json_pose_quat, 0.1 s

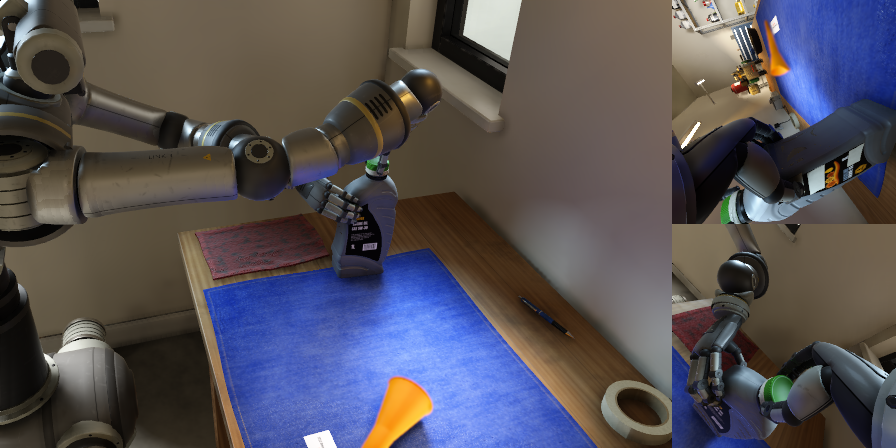R 774 -76 253, 0 0 -100, -12 99 0, 34, tips 18 13 105, 18 59 106, 3 61 106, -10 54 102, -23 56 92. L 724 -72 154, 90 -8 -42, 8 100 0, 51, tips 12 -12 105, 17 -76 105, 3 -76 105, -11 -76 102, -24 -74 91. Camera 318 -1031 787, 31 78 -54, 94 -34 5
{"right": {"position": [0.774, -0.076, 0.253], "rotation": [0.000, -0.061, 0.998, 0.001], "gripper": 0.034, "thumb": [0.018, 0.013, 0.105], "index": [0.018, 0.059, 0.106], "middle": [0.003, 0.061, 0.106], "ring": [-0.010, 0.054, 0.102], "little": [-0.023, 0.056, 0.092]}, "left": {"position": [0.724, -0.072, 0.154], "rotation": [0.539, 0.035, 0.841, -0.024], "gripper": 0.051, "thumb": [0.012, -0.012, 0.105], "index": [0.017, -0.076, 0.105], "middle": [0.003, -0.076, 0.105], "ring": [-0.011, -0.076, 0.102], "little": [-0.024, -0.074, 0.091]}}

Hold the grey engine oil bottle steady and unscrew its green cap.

{"right": {"position": [0.775, -0.078, 0.252], "rotation": [0.001, -0.070, 0.998, -0.002], "gripper": 0.019, "thumb": [0.010, 0.032, 0.101], "index": [0.017, 0.049, 0.103], "middle": [0.004, 0.054, 0.104]}, "left": {"position": [0.721, -0.072, 0.150], "rotation": [0.536, 0.036, 0.843, -0.025], "gripper": 0.036, "thumb": [0.016, -0.031, 0.101], "index": [0.018, -0.068, 0.106], "middle": [0.003, -0.069, 0.104], "ring": [-0.011, -0.074, 0.102], "little": [-0.024, -0.072, 0.092]}}
